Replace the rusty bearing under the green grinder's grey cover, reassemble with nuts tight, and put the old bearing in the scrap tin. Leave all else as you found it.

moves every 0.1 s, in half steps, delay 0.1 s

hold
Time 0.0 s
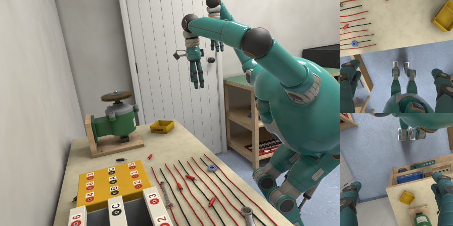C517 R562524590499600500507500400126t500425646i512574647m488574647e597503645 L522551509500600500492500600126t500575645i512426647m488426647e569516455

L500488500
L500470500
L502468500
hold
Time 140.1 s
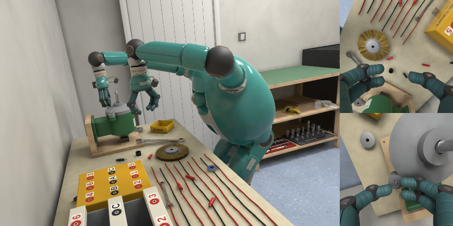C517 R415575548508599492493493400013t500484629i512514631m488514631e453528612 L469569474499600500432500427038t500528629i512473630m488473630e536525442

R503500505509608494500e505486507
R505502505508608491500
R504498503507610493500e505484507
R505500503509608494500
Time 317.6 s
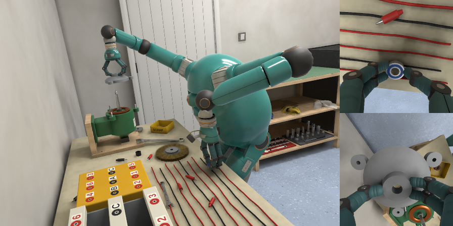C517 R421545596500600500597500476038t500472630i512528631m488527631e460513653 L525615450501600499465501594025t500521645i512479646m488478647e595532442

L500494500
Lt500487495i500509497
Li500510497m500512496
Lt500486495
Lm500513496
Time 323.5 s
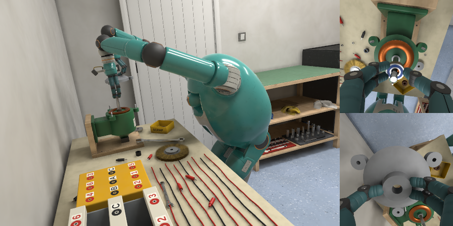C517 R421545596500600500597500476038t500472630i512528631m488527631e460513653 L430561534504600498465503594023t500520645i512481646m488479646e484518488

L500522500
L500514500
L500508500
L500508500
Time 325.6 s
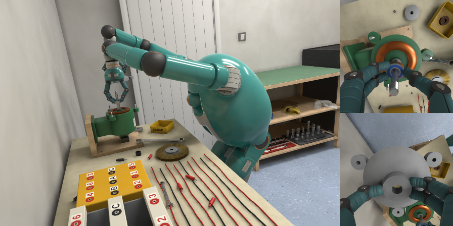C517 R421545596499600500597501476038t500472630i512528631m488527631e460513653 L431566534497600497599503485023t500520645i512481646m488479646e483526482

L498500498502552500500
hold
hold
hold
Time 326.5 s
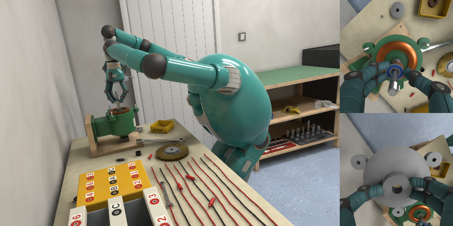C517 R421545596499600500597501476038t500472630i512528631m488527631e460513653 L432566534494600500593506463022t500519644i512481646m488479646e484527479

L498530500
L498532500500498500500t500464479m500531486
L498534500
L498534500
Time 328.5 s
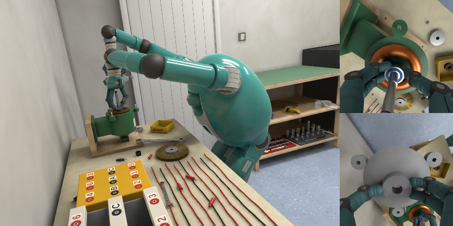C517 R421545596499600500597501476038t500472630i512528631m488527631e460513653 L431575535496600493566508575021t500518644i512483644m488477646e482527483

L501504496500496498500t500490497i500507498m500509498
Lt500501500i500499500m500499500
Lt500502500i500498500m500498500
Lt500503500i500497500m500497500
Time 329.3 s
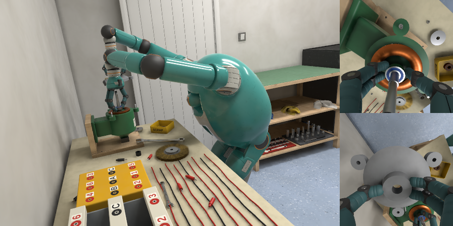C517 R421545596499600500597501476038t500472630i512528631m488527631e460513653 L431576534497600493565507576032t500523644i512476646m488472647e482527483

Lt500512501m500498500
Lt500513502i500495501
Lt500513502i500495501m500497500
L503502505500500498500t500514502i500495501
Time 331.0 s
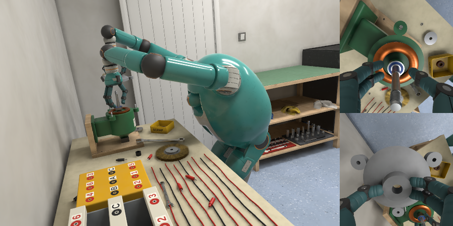C517 R421545596500600500597501476038t500472630i512528631m488527631e460513653 L431571534500600500564500577044t500531645i512470647m488470646e483527481

hold
hold
L500500500
Lt500495500i500506500m500505500
hold
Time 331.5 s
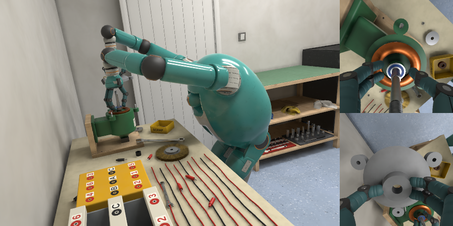C517 R421545596500600500597501476038t500472630i512528631m488527631e460513653 L431574534500600500564500577044t500531645i512470647m488470646e483528481

Li500506500m500505500
L502500500t500495500i500506500m500505500
Lt500495500i500506500m500505500
Li500506500m500505500
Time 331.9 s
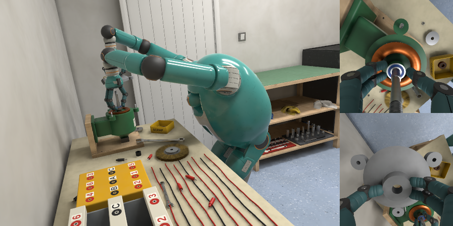C517 R421545596500600500597500476038t500472630i512528631m488527631e460513653 L431574534500600500564500577031t500525645i512477647m488476646e483528481

Lt500495500i500503499m500501500
Lt500493498i500506498m500505499
Lt500478491i500517493m500517494
L500500500t500466481i500528487m500528488
Lt500464479i500530486m500530486
Lt500464479i500530486m500530486
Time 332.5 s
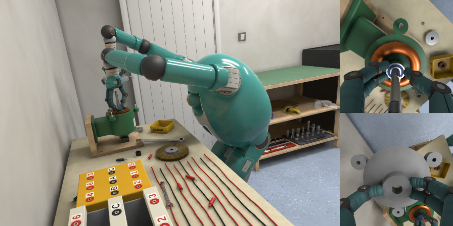C517 R421545596500600500597500476038t500472630i512528631m488527631e460513653 L431574534500600500564500577023t500520645i512481646m488479646e483528481

hold
hold
hold
L500504500500528500500
L500510500498556502500
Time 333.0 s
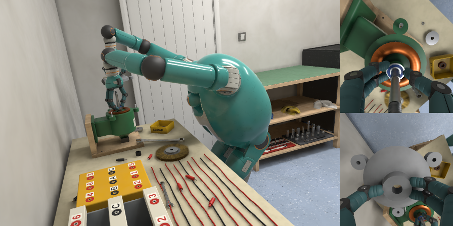C517 R421545596500600500597501476038t500472630i512528631m488527631e460513653 L431574534500600500566500575023t500520644i512481646m488479646e483529481

L500516498497566504500e499506496
L500520498498568502500
L500526498498568502500
L500530498500568502500
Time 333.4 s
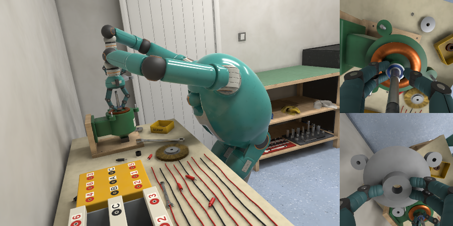C517 R421545596499600500597501476038t500472630i512528631m488527631e460513653 L431574534498600499591502541022t500520644i512481646m488479646e483529480

L498530498500568500500
L498528498498568498500
L498528498498568498500
L498528498498566498500
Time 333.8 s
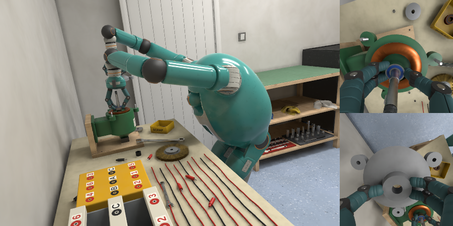C517 R421545596499600500597501476038t500472630i512528631m488527631e460513653 L432575533495600501599505487022t500519644i512481646m488479646e483531478

L498528498498542498500
hold
hold
L498516500
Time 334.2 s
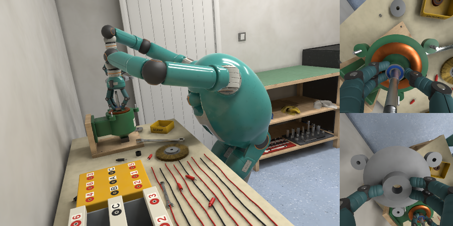C517 R421545596499600500597501476038t500472630i512528631m488527631e460513653 L432575533495600501593505464022t500519644i512481646m488479645e483532478

L498506500t500473487i500523491m500523492
L498506500t500490497i500508498m500508498
L498506500500502498500t500501500i500499500m500499500
Lt500502500i500498500m500498500
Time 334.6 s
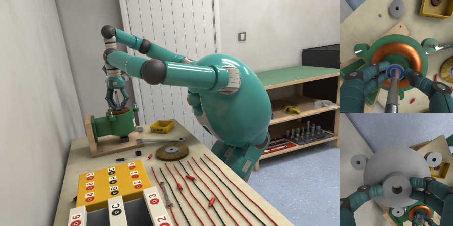C517 R421545596500600500597501476038t500472630i512528631m488527631e460513653 L431575533496600501593504464023t500520644i512481646m488479646e483532478

Lt500502500i500497500m500497500
Lt500503500i500496500m500496500
Lt500507500i500491500m500493500
Lt500509500m500495500
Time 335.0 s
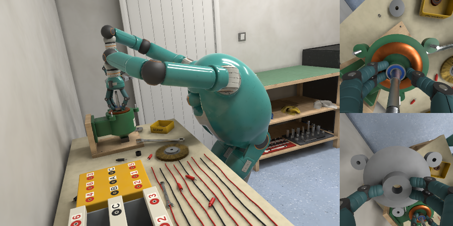C517 R421545596500600500597501476038t500472630i512528631m488527631e460513653 L431575533497600501593503463031t500525644i512477646m488475646e483532478

Lt500506501
Lt500506502m500497501
L502500498t500506502
L502490498498500498500t500506502
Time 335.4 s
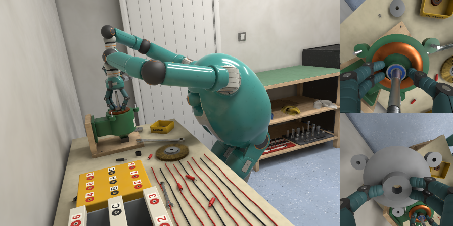C517 R421545596500600500597501476038t500472630i512528631m488527631e460513653 L431575533497600501593504463040t500528644i512471646m488471646e483532478

L502478498t500507501
L502472500499500496500t500503501
L500472500497500495500t500499500
L500482502
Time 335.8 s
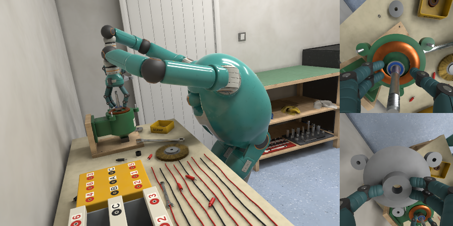C517 R421545596500600500597501476038t500472630i512528631m488527631e460513653 L431570533499600500593501463046t500534646i512470646m488470647e482529481

Lt500498499
hold
hold
L500474500
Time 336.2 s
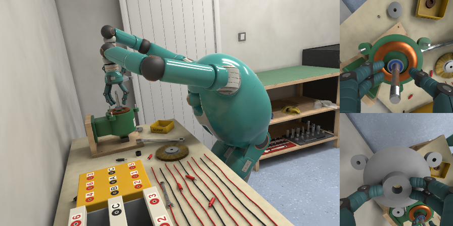C517 R421545596500600500597501476038t500472630i512528631m488527631e460513653 L431569533500600499593500463044t500531645i512470646m488470647e482529482

L500448500
L500436500e508458520
L500438500e514448521
L500438500e514454521
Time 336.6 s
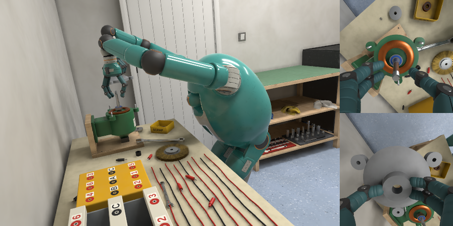C517 R421545596500600500597500476038t500472630i512528631m488527631e460513653 L431558533500600500593500463044t500531645i512470646m488470647e483524484

L500442500e508468522
L500466500e503484515
Le501496504
hold
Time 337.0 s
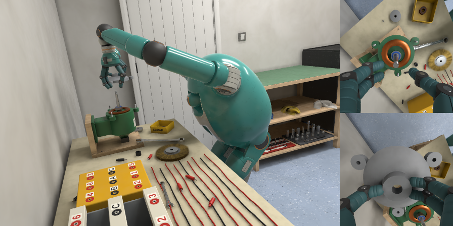C517 R421545596500600500597500476038t500472630i512528631m488527631e460513653 L431549533500600500593500463044t500531645i512470646m488470647e485516488

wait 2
Lt500506503i500494503m500494502
Lt500519504i500480504m500480503
Lt500532503i500465502m500467502
Lt500536498i500464498m500466499
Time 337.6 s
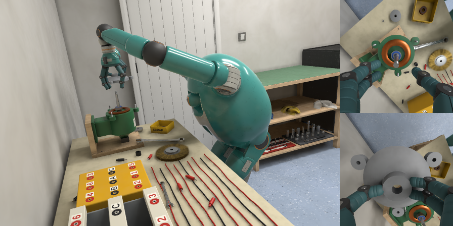C517 R421545596500600500597500476038t500472630i512528631m488527631e460513653 L431549533500600500593500463077t500548649i512453650m488453650e485516488

Li500473496m500473497
Lt500516496
hold
hold
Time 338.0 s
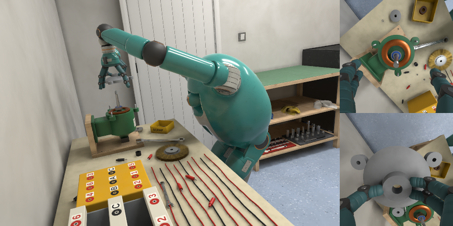C517 R421545596500600500597500476038t500472630i512528631m488527631e460513653 L431549533500600500593500463126t500573646i512427647m488428647e485516488

Lt500501500
L501500496t500495500i500504500m500503499
L495506474500498500500t500487500i500512500m500511499
R502498492 L488518450500494500500i500512500
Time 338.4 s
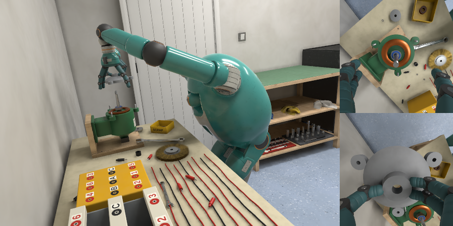C517 R421545596500600500597500476038t500472630i512528631m488527631e460513653 L431549531500600499593500464122t500570646i512431647m488431647e485517487

R507496458 L483544433500490500500t500490500i500511500m500511500
R512494421 L483568423500488500500t500493500i500511500m500512500
R514492401 L490582420502488500500t500494500i500511500m500512500
R515490399e486482419 L498586422502490500500t500494500i500511500m500512500
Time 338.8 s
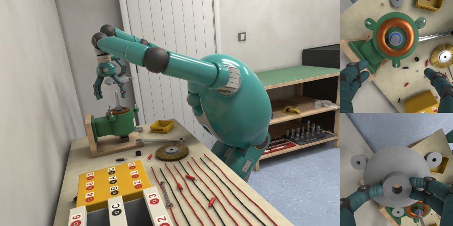C517 R423544582500600500597500476038t500472630i512528631m488527631e457512642 L428562515500600500596500471096t500559646i512445647m488446647e487524474

R516492401e492482419 L505586426500490500500t500494500i500511499m500512498
R518492404e495484415 L513586427500488500500t500493500i500511495m500512494
R516492403e498490412 L523586429500488500500t500492500i500512490m500512489
R514492401e503492409 L530586433500488500500t500491499i500513485m500513486e542530437
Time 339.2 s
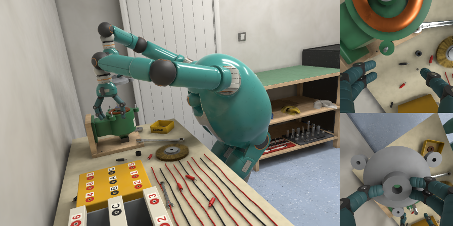C517 R426543563500600500597500476038t500472630i512528631m488527631e455509629 L429579501500600500598500479077t500552646i512458644m488459643e491531463

R516494401500498500500e507496406 L538586434500488500500t500491496i500511488m500511489
R516496405e514498405 L544582438500488500500t500491492i500511493m500510494
R514506413e514506413 L551584441500488500500t500491489i500510498m500509498
R512516425500500502500e513510429 L556582446500488500500t500488487i500512499m500512499
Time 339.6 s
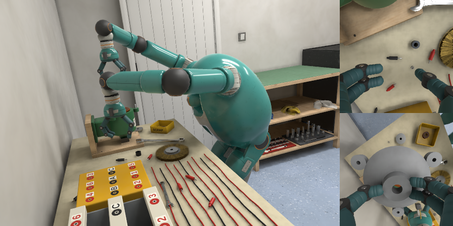C517 R430543539500600501597500476038t500472630i512528631m488527631e458509603 L440600486500600500599500489048t500539639i512473631m488474631e504540447

R507512457 L555582452500492500500t500489491i500505500m500505500
L549580461t500491495i500505500m500505500
R500498502 L531550480t500494498i500504500m500503500
L511516494t500495500
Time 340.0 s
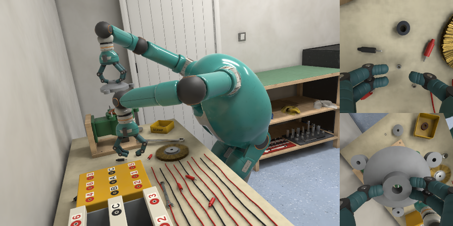C517 R430545534499600501597501476038t500472630i512528631m488527631e459510598 L450616477500600500600500492029t500527630i512481631m488481631e514545440

L500500500t500492500
Lt500494500
Lt500495500
Lt500500499i500501500m500501500
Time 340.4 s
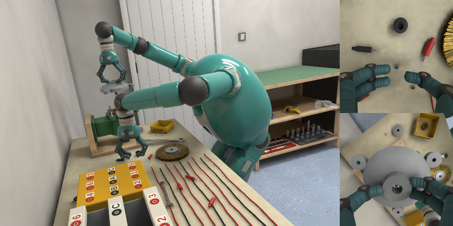C517 R430545534499600501597501476038t500472630i512528631m488527631e459510598 L450616477500600500600500492021t500521630i512483631m488483630e514545440

Lt500496497i500504498m500504498
Lt500499500i500501500m500501500
Lt500495499i500503499m500503499
Lt500500502i500498501m500498501
Lt500500501
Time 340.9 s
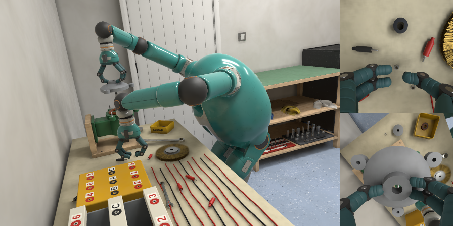C517 R430545534499600501597501476038t500472630i512528631m488527631e459510598 L450616477500600500600500492016t500518629i512485630m488484630e514545440

hold
Rt500517491m500487496
hold
hold
hold
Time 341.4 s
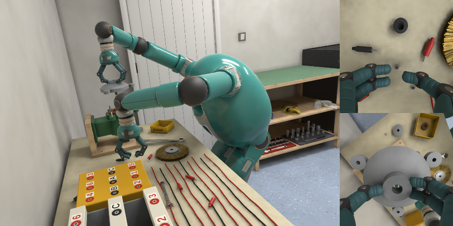C517 R430545534499600501597501476038t500472630i512528631m488527631e459510598 L450616477500600500600500492017t500518629i512484630m488483630e514545440

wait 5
R502496498
hold
hold
hold
R500504502498500498500
R500512502497500495500
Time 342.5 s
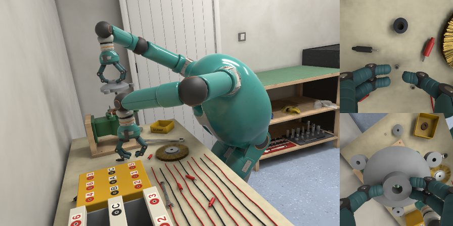C517 R431545534500600500597500476038t500472630i512528631m488527631e458510598 L450616477500600500600500492017t500518629i512484630m488483630e514545440

R500520502
R500528500
R500536500
R500542500
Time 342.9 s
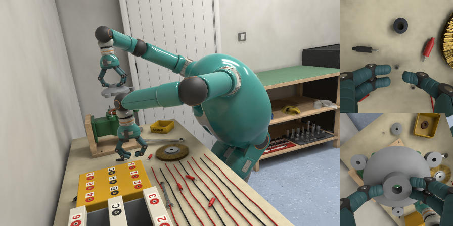C517 R430551534501600499597498476038t500472630i512528631m488527631e457512600 L450616477500600500600500492017t500518629i512484630m488483630e514545440

R500546500e489514514
R500544500e491512512
R502544500
R502544502
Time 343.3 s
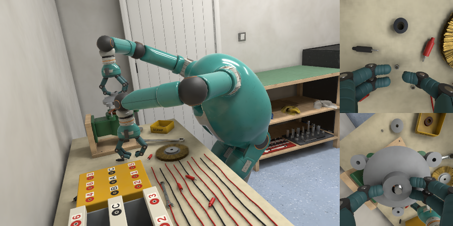C517 R430562534502600499597498476038t500472630i512528631m488527631e453517603 L450616477500600500600500492017t500518629i512484630m488483630e514545440

R500528502
R500516500
R500508498
R502510500
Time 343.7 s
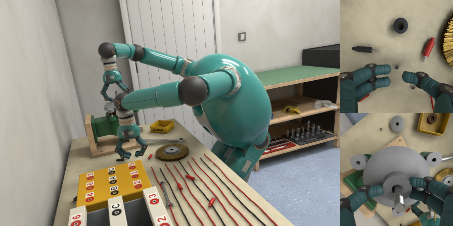C517 R430567534501600499597499476038t500472630i512528631m488527631e452519604 L450616477500600500600500492017t500518629i512484630m488483630e514545440

R500510500
hold
hold
hold
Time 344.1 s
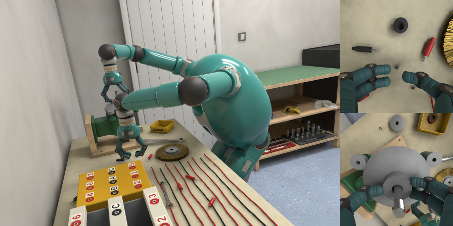C517 R430568534502600499597498476038t500472630i512528631m488527631e452520604 L450616477500600500600500492017t500518629i512484630m488483630e514545440

R500502500
R500508500
R500510502
R500510500
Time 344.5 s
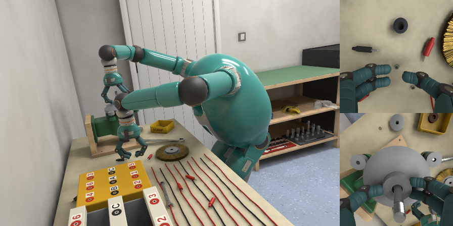C517 R430570534502600499597498476038t500472630i512528631m488527631e451520605 L450616477500600500600500492017t500518629i512484630m488483630e514545440

R500510500
R500510500
hold
hold
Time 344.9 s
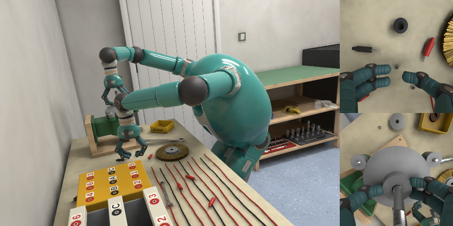C517 R430572534501600499597499476038t500472630i512528631m488527631e451521605 L450616477500600500600500492017t500518629i512484630m488483630e514545440

R500500500
hold
R500502500t500513494i500488496m500489497 L500502498500498500500
R500498500t500505498i500496499m500496499 L502516492500496500500
R500496500t500499500i500501500m500501500 L501530486500496500500
Rt500498500i500502500m500502500 L500532490
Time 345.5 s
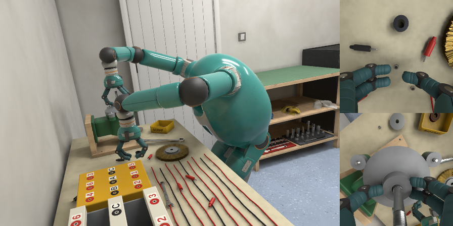C517 R430572534501600499597498476039t500472630i512528631m488527631e451521605 L450618476500600500600500494017t500518629i512484630m488483630e514546439

R500496500t500497500i500503500m500503500 L501528496500498500500
R500486500t500496500i500504500m500504499 L500520502
R500472500t500494502i500505503m500506502e509482496 L500514502
R500450500t500496502i500503502m500504502e514472491
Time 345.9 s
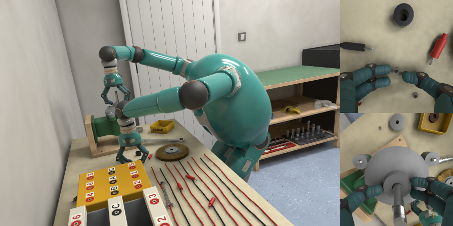C517 R430570534502600499597498476046t500468630i512532632m488531631e451521605 L450623476500600500600500495017t500518629i512484630m488483630e514548439

R500430500e517472489
R500422500e519470486
R499424506500504500500t500505497i500496497m500495497e521468488
R495440536500518500500t500513497i500488497m500488497e512468521
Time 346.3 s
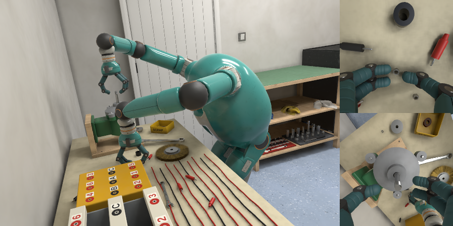C517 R430555534501600499597498476052t500465632i512534634m488534633e454515602 L450624476500600500600500495017t500518629i512484630m488483630e514549439

R490464569502536502500m500488498
R487504593502550502500t500508499i500490499m500489499 L500500500
R488542600500560500500t500507500m500495500
R489574592500566498500t500504500i500495500m500495500
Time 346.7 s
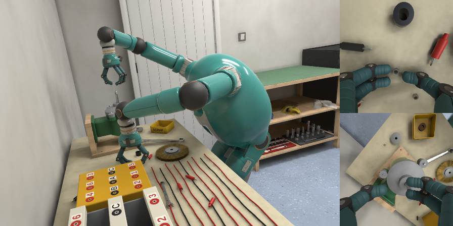C517 R428551549500600499586500449028t500477629i512523631m488522631e455510614 L450624475500600500600500495017t500518629i512484631m488483630e514549439

R490590580500566500500t500501500i500495500m500496500e492522588
R492600566502566500500t500501500e497522573
R494604558502566500500t500502500e496530560
R494610550500566500500t500502499i500497499m500497499e494534548
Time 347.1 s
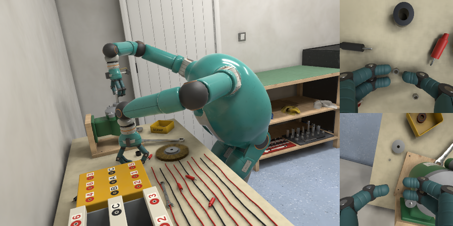C517 R426571566500600500551500414021t500480629i512518631m488517631e453515634 L450624475500600500600500495017t500518629i512484631m488483630e514549439

R493614542500566500500t500502500i500499500m500499500e493534535
R496616528500564500500t500503499i500497499m500497499e490534518
R499618516500562500500t500500501i500501500m500501500e485540503
R501620506500546500500e481548494
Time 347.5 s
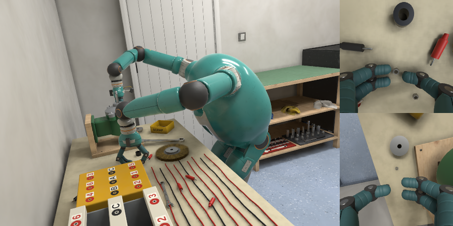C517 R425599574500600500498500400015t500483629i512516630m488515630e450525642 L450624475500600500600500495017t500518629i512484631m488483630e514549439

R502612502500528500500e482544488
R502570500500512500500
R500524500500504500500
hold
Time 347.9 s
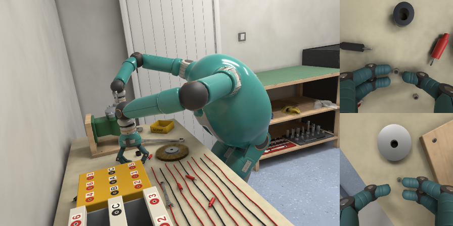C517 R425615574500600500485500401018t500482630i512517630m488517630e448531640 L450624475500600500600500495017t500518629i512484630m488483630e514549439

hold
L500502500
L500502500
L500502500
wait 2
Lt500495500i500505500m500505500
hold
Lt500495500
